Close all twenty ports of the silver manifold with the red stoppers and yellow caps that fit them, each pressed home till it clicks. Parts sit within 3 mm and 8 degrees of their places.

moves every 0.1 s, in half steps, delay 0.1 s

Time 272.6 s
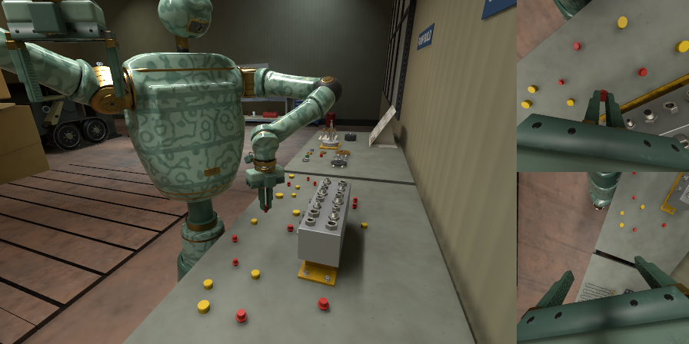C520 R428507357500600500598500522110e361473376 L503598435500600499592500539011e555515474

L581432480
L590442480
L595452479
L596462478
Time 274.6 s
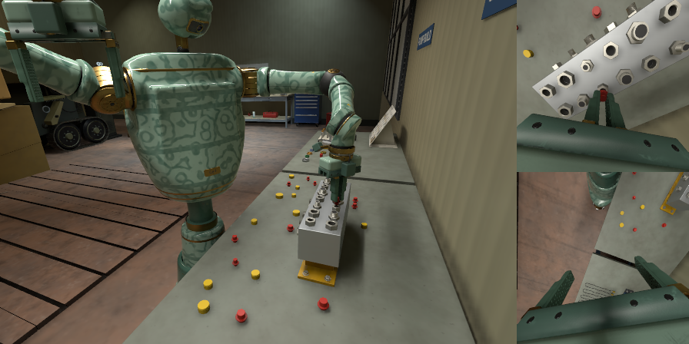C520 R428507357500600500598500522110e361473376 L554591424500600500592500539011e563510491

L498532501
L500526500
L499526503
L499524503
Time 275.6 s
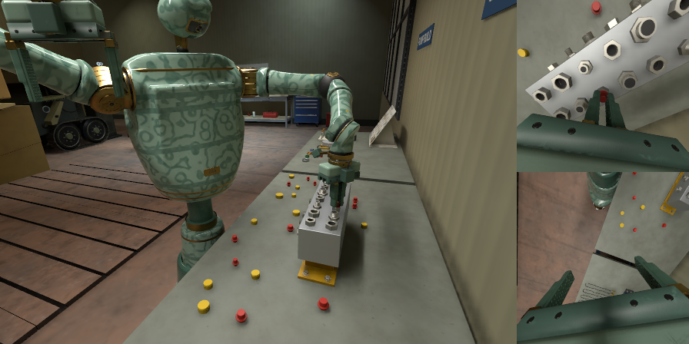C520 R427507357500600500598500522110e361473376 L554594424501600499592500540011e563512491

hold
L499502503500500500510
L501500502
hold
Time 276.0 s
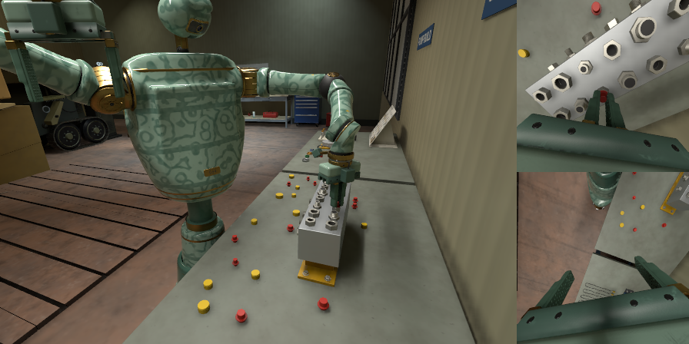C520 R427507357500600500598500522110e361473376 L554594424500600500592500539013e563512491

L500496500
L498494501500500500506
L498480501
L494466501500502500500
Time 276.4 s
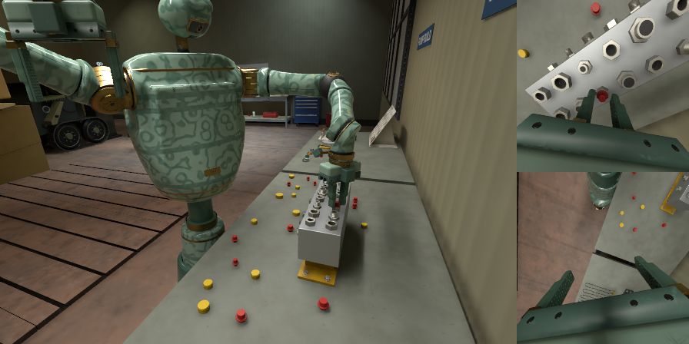C520 R428507357500600500598500522110e361473376 L554594424500600500592500539027e563512491

L474456506500508500500
L448454514500514500500
L420464521500520500500
L400480524500522500500
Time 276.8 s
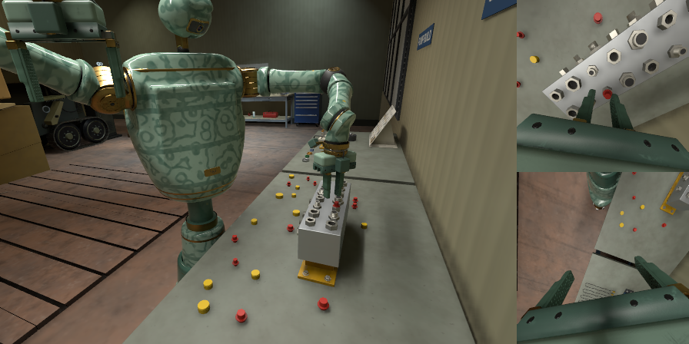C520 R428507357500600500598500522110e361473376 L549586425500600500594500534027e563507492

L391494524502524499500
L391500524503524501500
L390506525501524502500
L391512527501524502500
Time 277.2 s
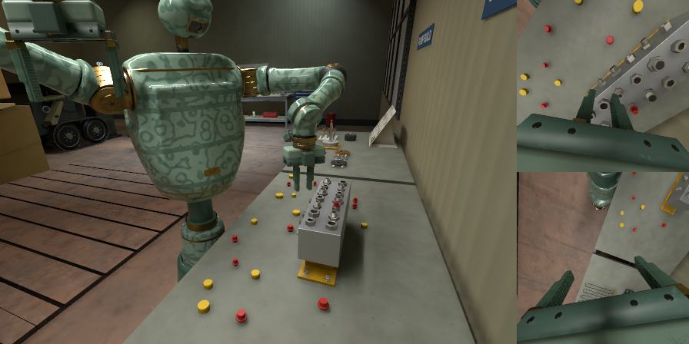C520 R428507357500600500598500522110e361473376 L527583430501600500598499518027e562505489

L391518527500524500500
L392522526500524500500
L394528525501524502500
L398536523501524502500
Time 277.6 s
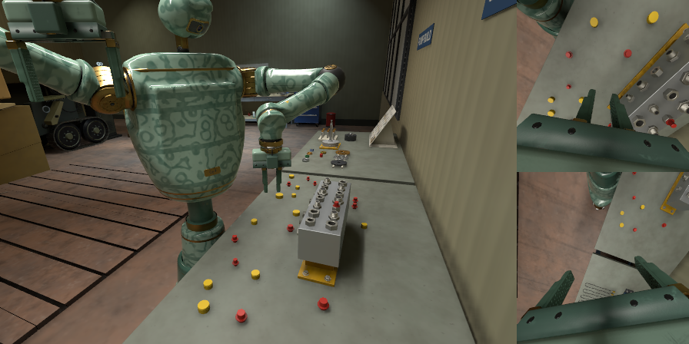C520 R428507357500600500598500522110e361473376 L504586435501600499600499501027e557507477

L405552521500524500500
L414566520500524500500
L431580517501524502500
L447590512499522503500
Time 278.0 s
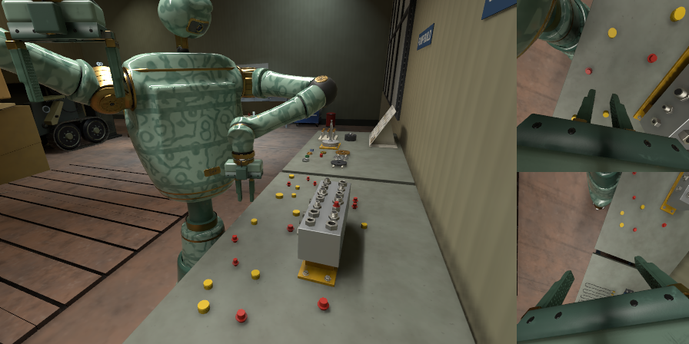C520 R428507357500600500598500522110e361473376 L484597440501600500599499483027e547516463

L463594508498522501500
L475588505498520501500
L488572503500516500500
L497552502500510500500
